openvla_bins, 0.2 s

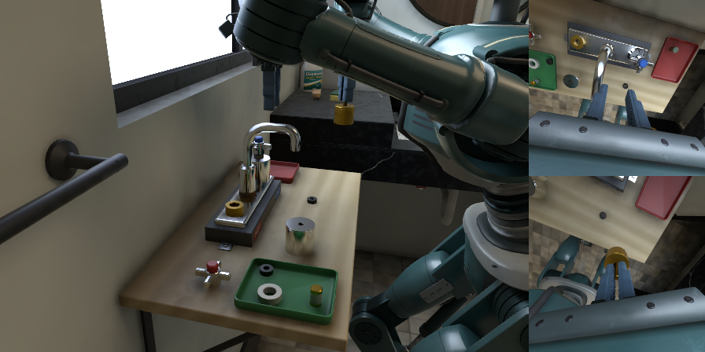R 175 -173 845, 0 92 38, -36 -36 86, 7. L 14 -144 762, 0 92 39, 25 -37 89, 30. Base. Camera 392, 1 -92 -38

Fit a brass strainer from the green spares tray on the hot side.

128 128 128 128 128 128 0 136 142 93 128 128 128 69 128 128 128
